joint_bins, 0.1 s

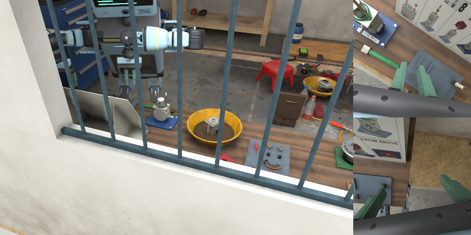R joints 139 54 -87 104 -76 104 -127, 495 -284 167, -1 -1 -100, 0 -100 1, 110. L joints 141 22 -88 113 87 -92 -88, 477 39 159, 36 0 -93, 0 -100 0, 22. Torso joints 305. Base. Camera 1686 266 846, -80 0 -60, 0 100 -1

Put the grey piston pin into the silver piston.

129 128 128 128 128 129 128 255 126 129 128 136 122 137 112 51 127 128 128 128
